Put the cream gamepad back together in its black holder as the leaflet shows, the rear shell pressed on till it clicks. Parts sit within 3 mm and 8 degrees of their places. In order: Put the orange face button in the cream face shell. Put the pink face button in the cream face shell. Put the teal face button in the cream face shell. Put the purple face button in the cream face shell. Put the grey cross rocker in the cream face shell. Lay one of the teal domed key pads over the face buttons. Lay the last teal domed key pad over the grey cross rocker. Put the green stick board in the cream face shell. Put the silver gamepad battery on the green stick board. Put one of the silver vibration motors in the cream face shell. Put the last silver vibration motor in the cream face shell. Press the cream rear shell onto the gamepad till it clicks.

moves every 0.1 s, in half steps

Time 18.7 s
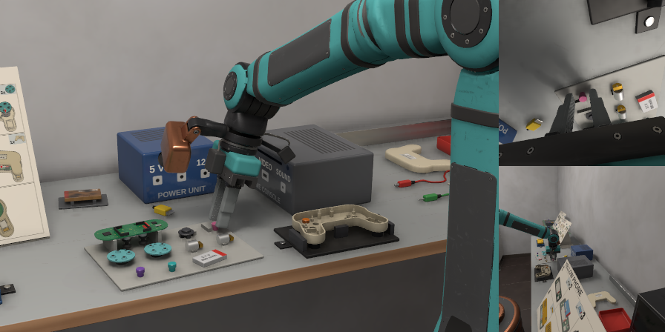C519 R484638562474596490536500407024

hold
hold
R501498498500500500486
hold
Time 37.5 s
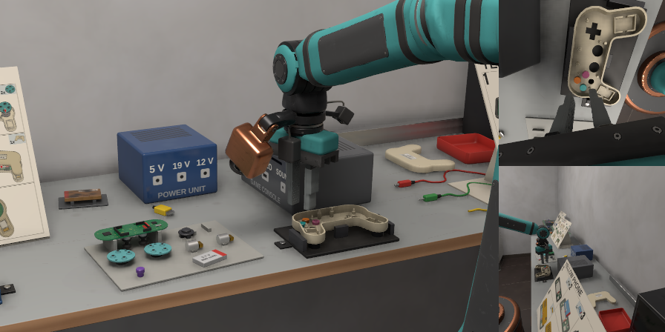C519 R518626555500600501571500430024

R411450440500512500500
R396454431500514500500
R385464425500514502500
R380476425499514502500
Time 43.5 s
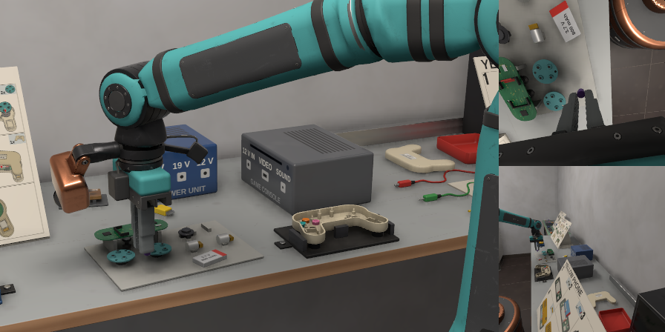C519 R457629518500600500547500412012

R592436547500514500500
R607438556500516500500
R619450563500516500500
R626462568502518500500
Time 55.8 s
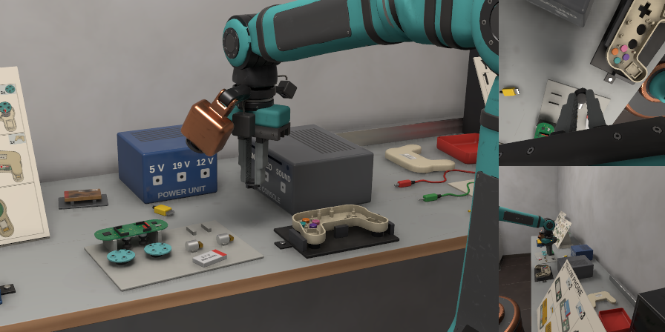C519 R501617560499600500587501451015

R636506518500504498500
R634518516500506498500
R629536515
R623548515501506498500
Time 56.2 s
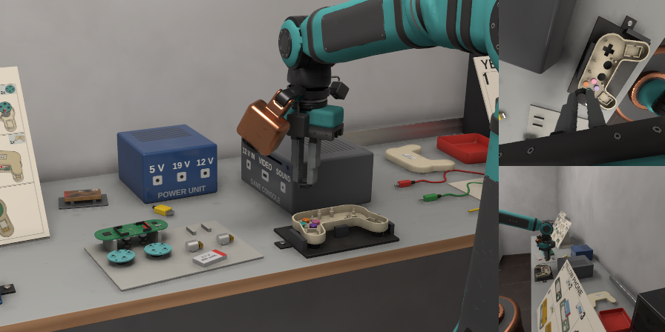C519 R523620563499600499586500449015

R606554513
R584550508501504498500
R559540504
R539528501
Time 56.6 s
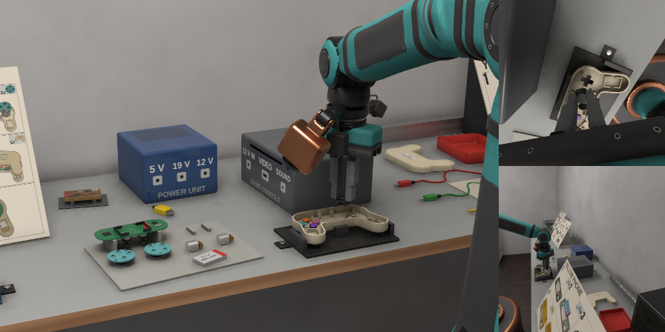C519 R537627565499600500585500447015

R523516501
hold
R504502499
hold
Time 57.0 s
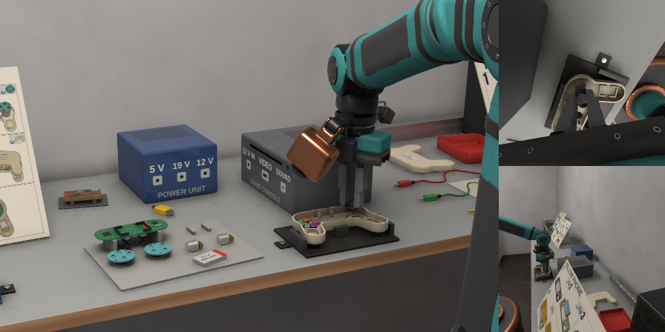C519 R541630565500600500585500447015

hold
hold
R500500500
R500504500
R500510500
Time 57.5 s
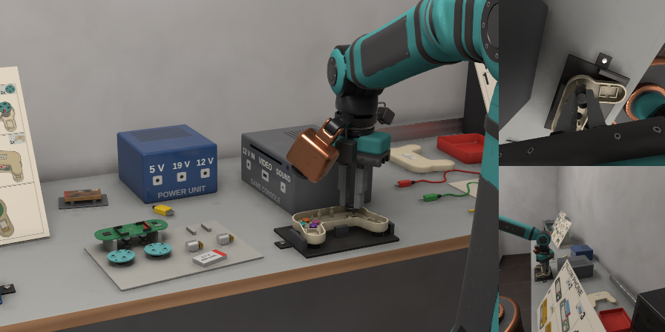C519 R541631565500600500585500447015

R501514498
R501516498
R501516498
R500514498
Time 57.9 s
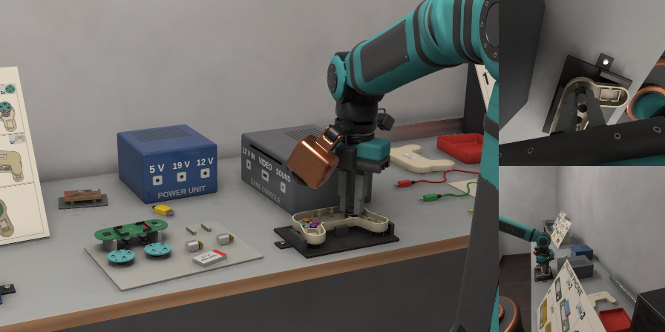C519 R541634565500600500585500447015

R500512498
R500508498
R501506498
hold
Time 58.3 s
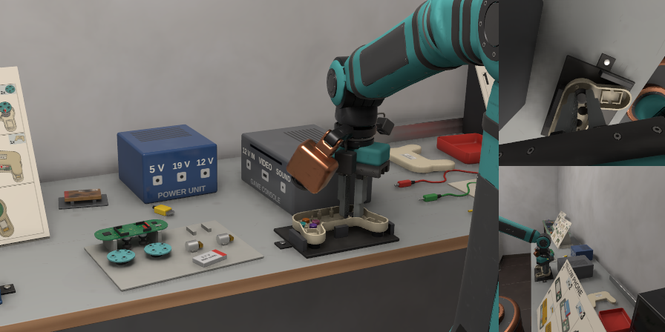C519 R541635565500600500585500447015

hold
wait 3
R500498500500500500505
hold
hold
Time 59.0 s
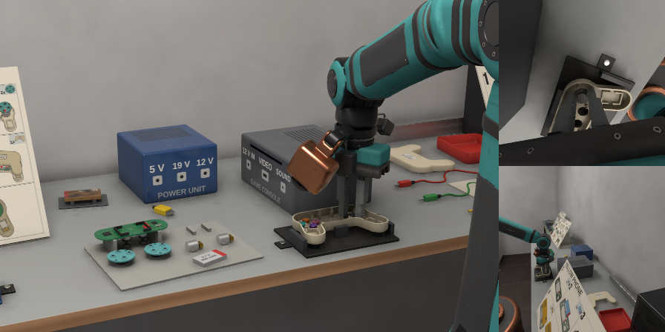C519 R541636565500600500585500447020

hold
R500496498
R500492498
R500484498
R501476498
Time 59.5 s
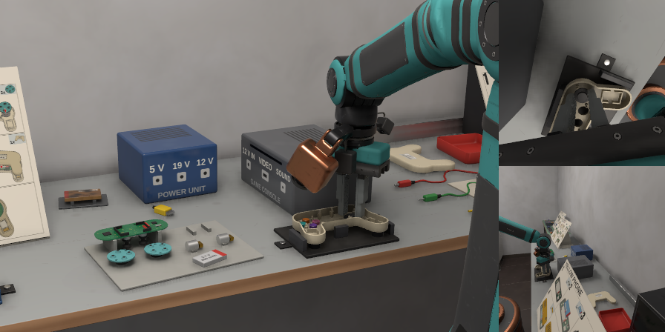C519 R541635565500600500585500447020

R501472498
R501474498
R500480498
R500486498
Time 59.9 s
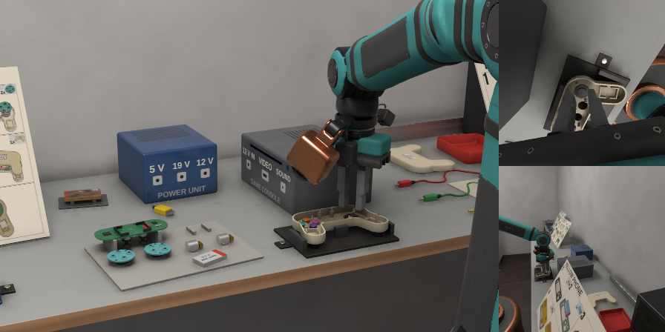C519 R541631565500600500585500447020

hold
hold
hold
hold
R486488495500496500511
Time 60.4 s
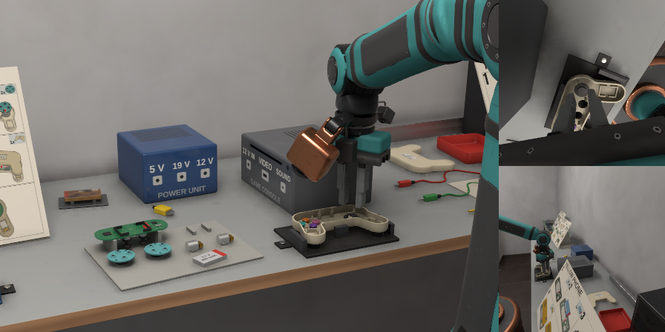C519 R541630565500600500585500447020

R472476488500490500500
R448460480500482500500
R427450471500474500500
R406448463500468500500
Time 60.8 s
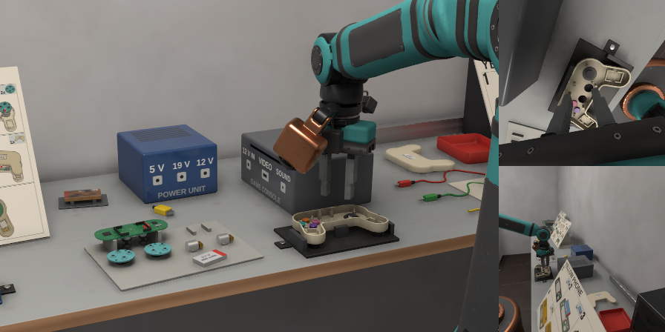C519 R532624562501600500590500456031

R391452459500464500500
R381462453500462502500
R374472451500462502500
R372480449499462502500
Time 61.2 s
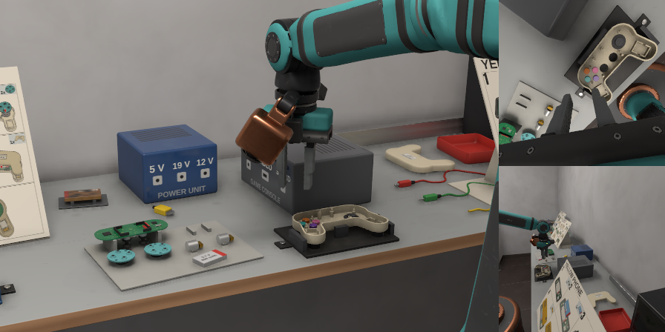C519 R513618555501600501597500476031

R370488450498462500500
R371498452498460500500
R371504452499460502500
R371510452499460502500
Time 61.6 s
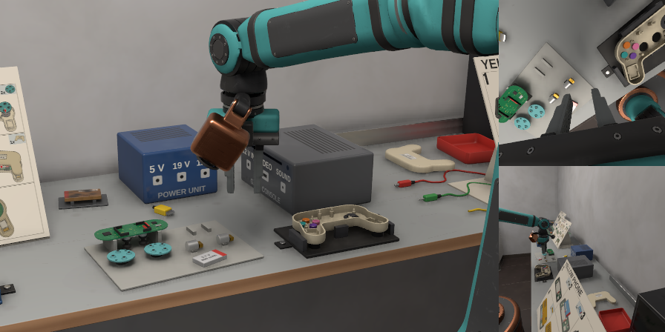C519 R492618547501600500600499498031

R370516450499462502500
R373528451500462502500
R377538454500462502500
R395542460500466502500
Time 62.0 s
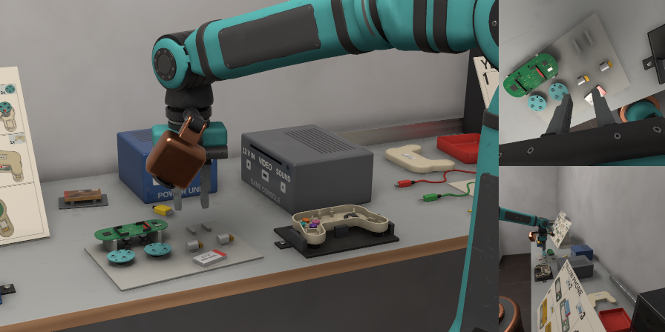C519 R472622540501600501598499519031

R416542467499472502500
R443534477499480502500
R463526484499486502500
R482514492
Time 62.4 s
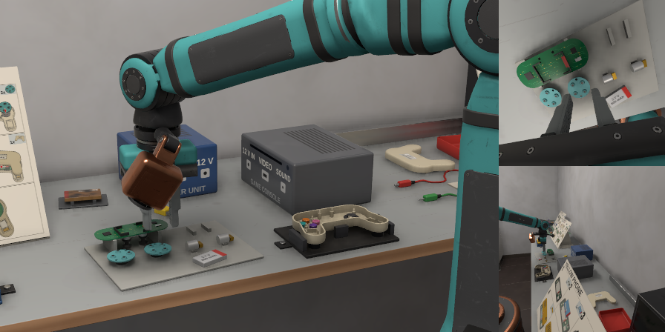C519 R462628536500600500595500530031

R491506496
R498502499500498500500
hold
hold
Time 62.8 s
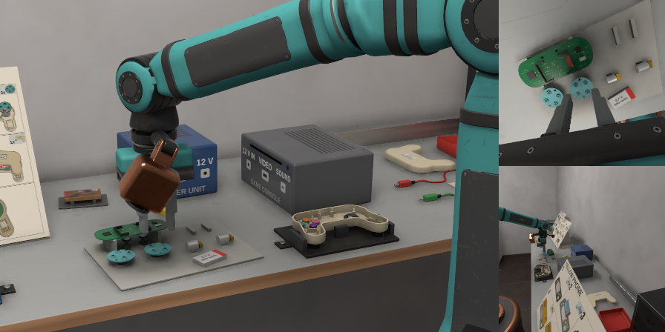C519 R461629536500600500595500531031

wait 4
R502496500
hold
hold
R504506499
R504516499
R502524500
R502528500
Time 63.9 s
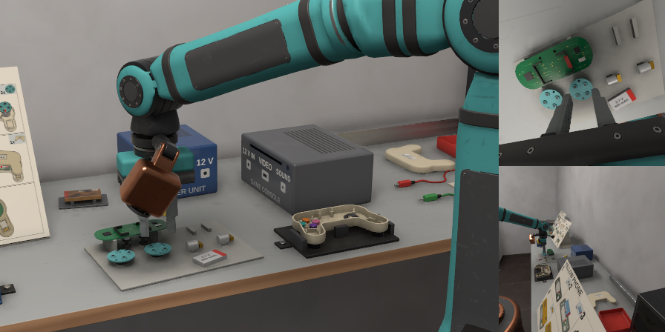C519 R461631536500600500595500531031

R501526498
R501522498
R501516498
R502512500
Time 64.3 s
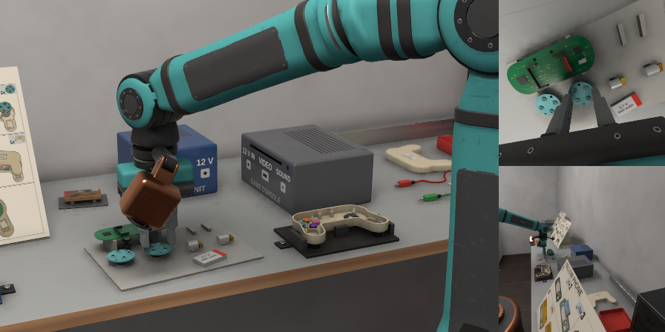C519 R461635536500600500595500531031

R502508500
R502506500
hold
hold
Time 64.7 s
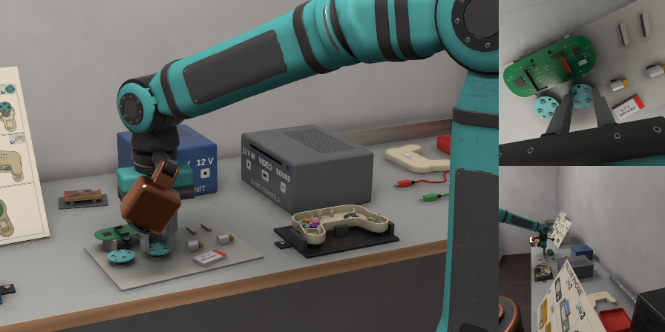C519 R461637536500600500595500531031

hold
R502500500500500500497
R502500500500500500496
hold
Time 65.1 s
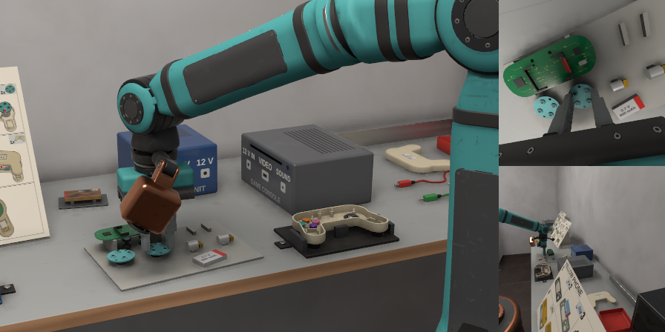C519 R461637536500600500595500531027

R502500500500500500497
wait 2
R501500498500500500496
R501498498500500500509
hold
R502496500
R502494500
R502490500
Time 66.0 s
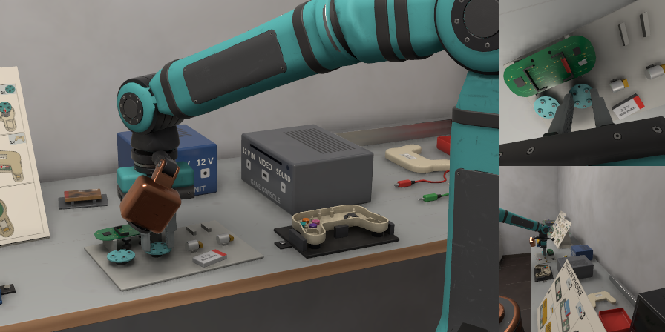C519 R461637536500600500595500531027

R503484497
R503476497
R502470500
R502470500
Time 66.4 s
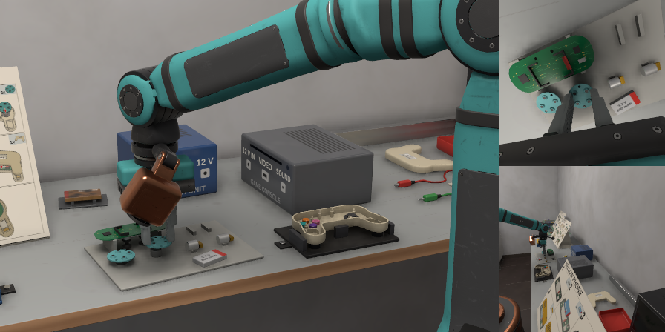C519 R461633536500600500595500531027

R500476500
hold
hold
R502496500
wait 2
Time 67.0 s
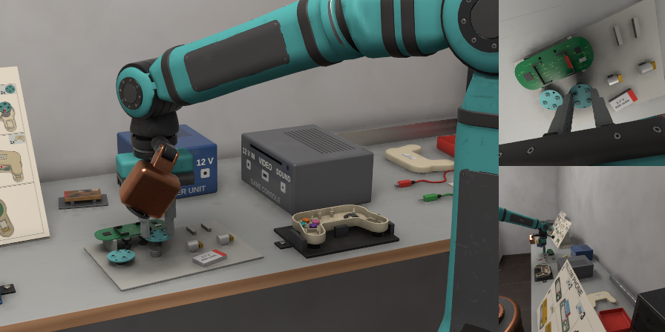C519 R461631536500600500595500531027

R516486504500506500500
R532474511500512500500
R556456519500520500500
R577446526500526500500
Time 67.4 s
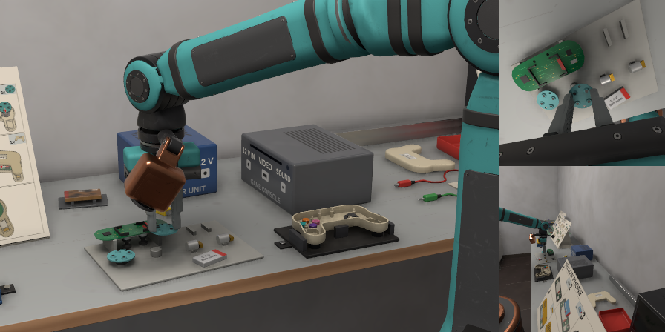C519 R465628537500600500596500526027

R601442535500532500500
R617446539500536500500
R630460542502540500500
R634476543502540500500
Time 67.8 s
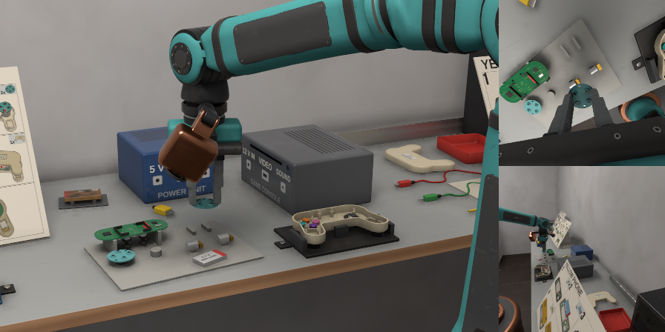C519 R482620543499600499600501507027

R639494544501542498500
R637510544501542498500
R635528545501542498500
R628544543501540498500
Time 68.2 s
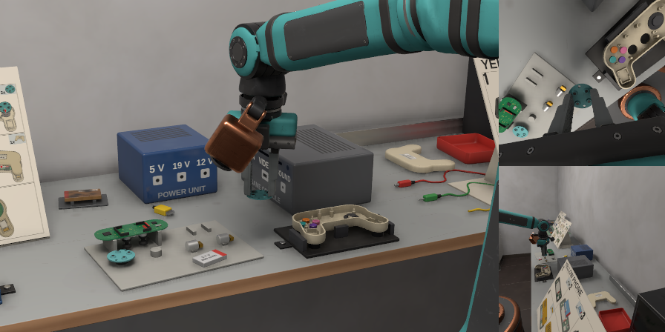C519 R501619550499600500599501487027

R610552537501534498500
R588550530501530498500
R561540520501522498500
R540528513502514500500
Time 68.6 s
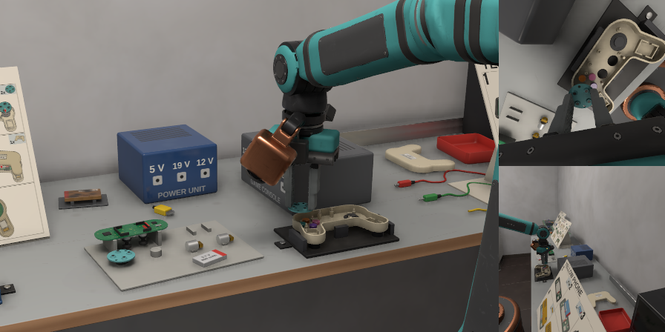C519 R518627556500600500595500468027

R522516505500508500500
R513508501
hold
R502500500
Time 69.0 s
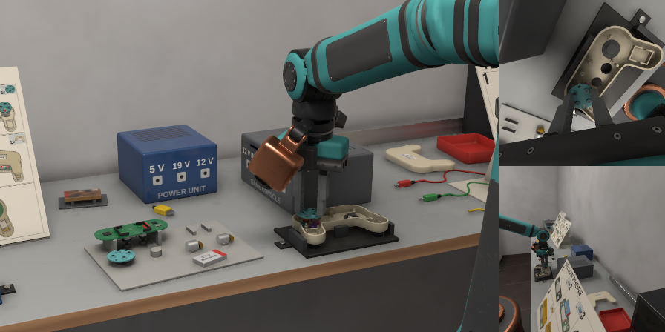C519 R523631557500600500593500463027

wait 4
R500498498
hold
hold
R500500498
R500502498
R500504498
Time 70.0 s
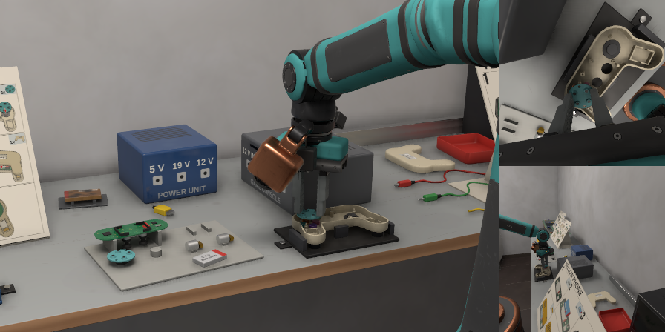C519 R522631557500600500593500463027

R500506498
R500508498
R500508498
R500506498
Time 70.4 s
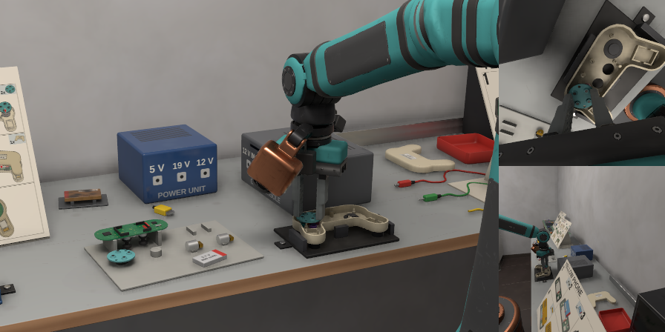C519 R522633557500600500593500463027

R501504498
R501502498
hold
hold
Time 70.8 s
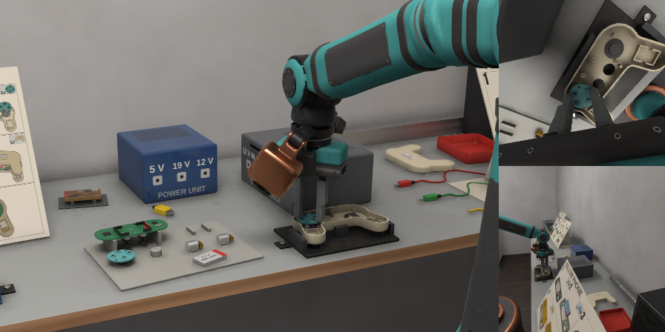C519 R522633557500600500593500463027

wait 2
R500498498
R500496498
R501496498
hold
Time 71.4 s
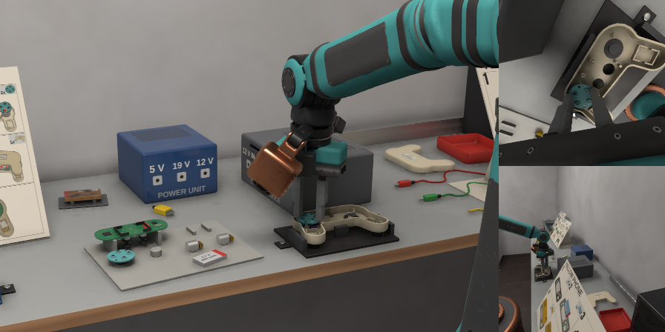C519 R522633557500600500593500463027

hold
R502500500
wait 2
R501500498
hold
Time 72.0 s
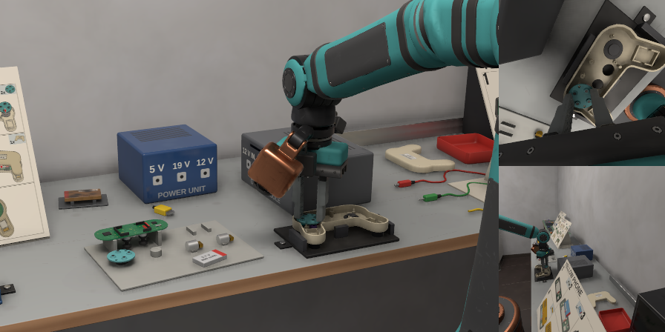C519 R522633557500600500593500463027

R500500498
hold
hold
hold
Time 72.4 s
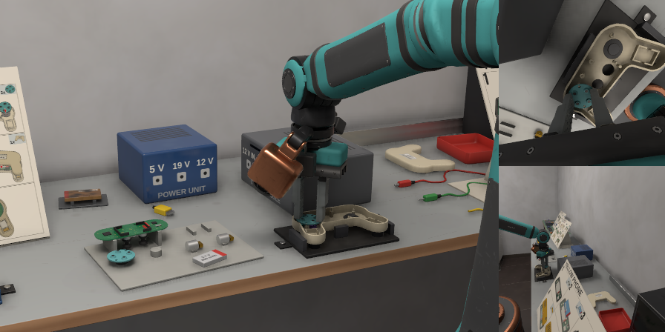C519 R522633557500600500593500463027

R501498498500500500510
R503498497500500500503
R503494497
R500490500
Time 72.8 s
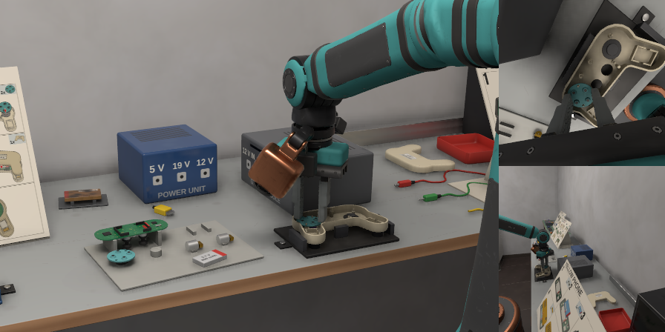C519 R523633557500600500593500463030

R500480500
R501472498
R501472498
R501476498
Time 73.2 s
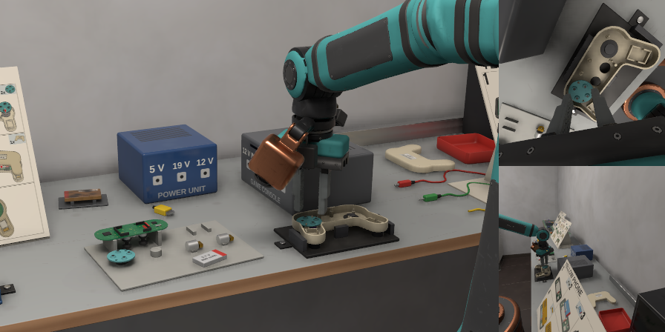C519 R523630557500600500593500463030

R500484500
R500490500
hold
hold
hold
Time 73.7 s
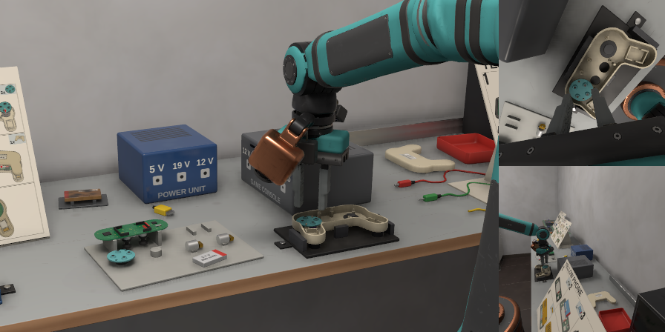C519 R523628557500600500593500463030

R486486493
R468476487
R440462476500498500500
R420454468500496500500
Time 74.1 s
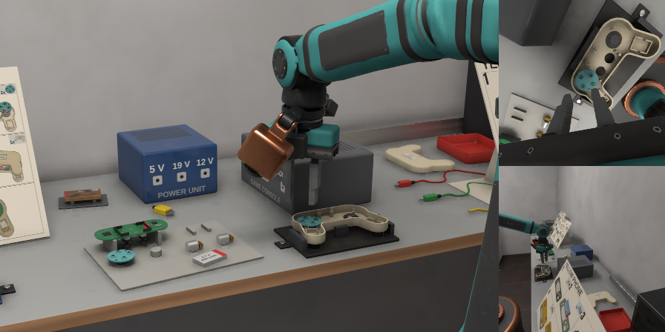C519 R518625556500600500593500463030

R397452459
R382454455500496502500
R368466450500496502500
R363476447500496502500
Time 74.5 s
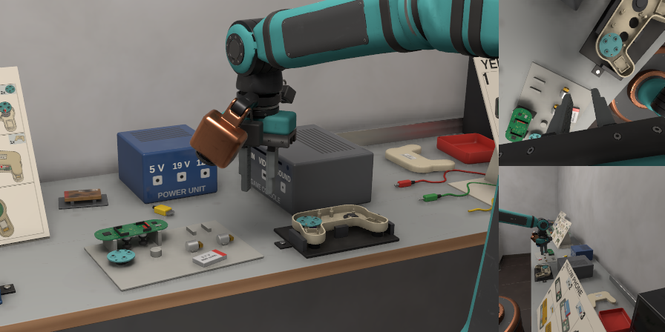C519 R498618548500600500594500465030

R361490446500496500500
R361498446498496500500
R361508446499494502500
R363518447
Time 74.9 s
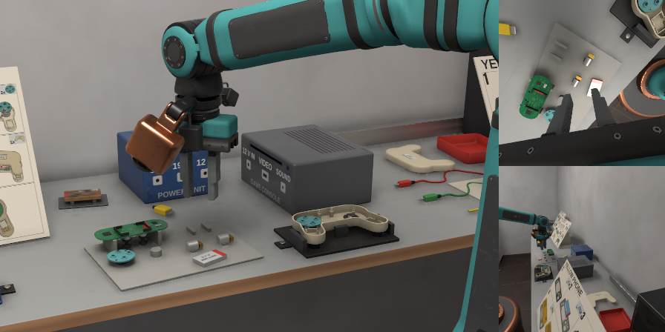C519 R478617541501600500595499467030

R365530447500494502500
R372540449
R388546456499496502500
R409544465499496502500
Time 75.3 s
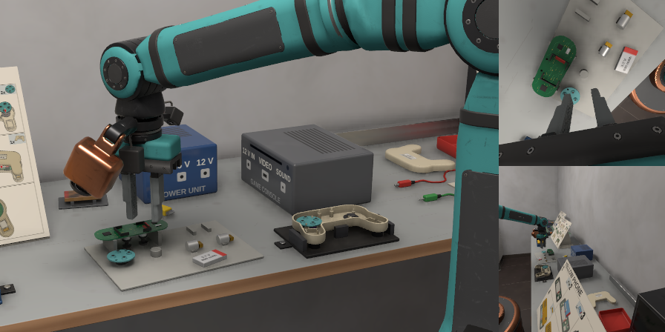C519 R454624532501600501595499470030

R438536474
R461526483
R479516491
hold
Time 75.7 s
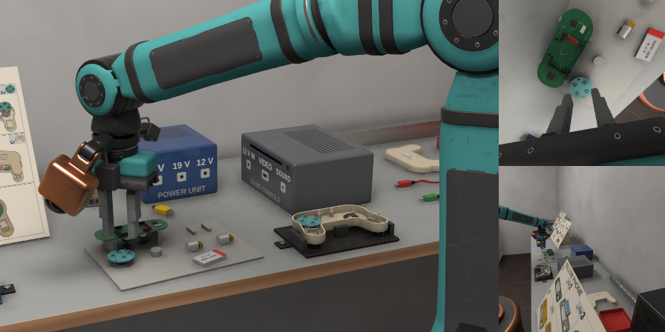C519 R447629529500600500596500471030

hold
hold
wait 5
R504506499
R504514499
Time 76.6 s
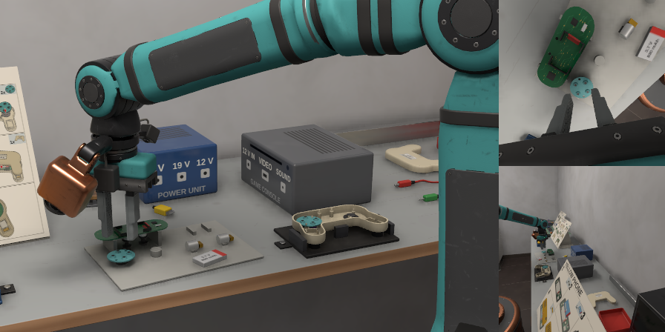C519 R447629529500600500596500471030

R504524499
R502528500
R502526500
R502522500
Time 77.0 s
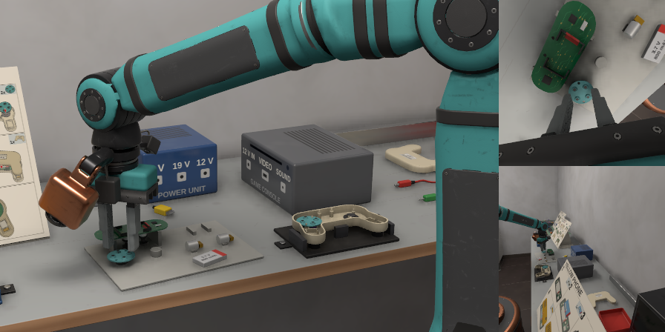C519 R447634529500600500596500471030

R502518500
R502514500
R502510500
hold
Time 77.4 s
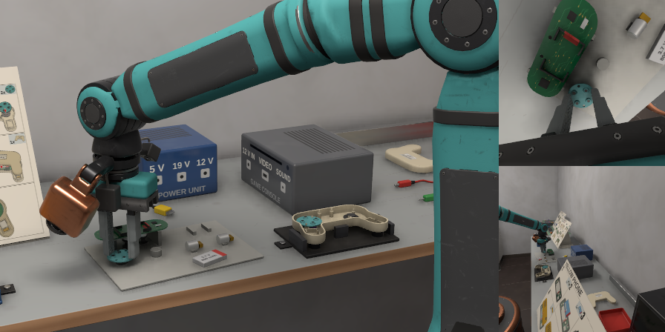C519 R447637529500600500596500471030

hold
R502500500
hold
R502500500500500500497
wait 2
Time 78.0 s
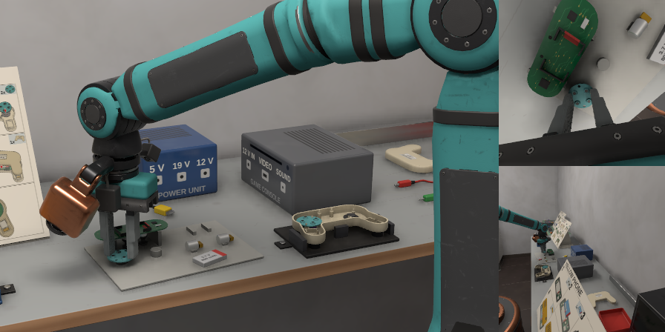C519 R447637529500600500596500471028

R502500500500500500497
hold
R502500500500500500496
R502500500500500500509
R502498500
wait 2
R502494500
R502490500
R502484500
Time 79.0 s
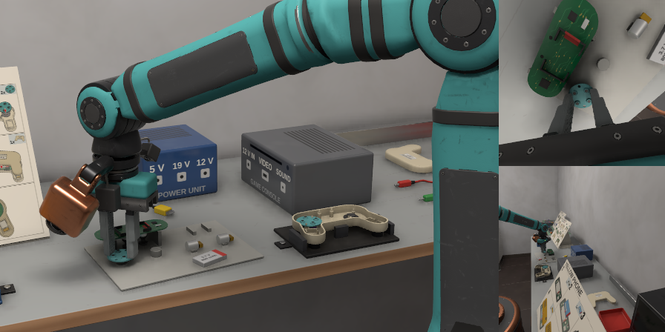C519 R447637529500600500596500471027

R504476499
R504470499
R504472499
R501476498
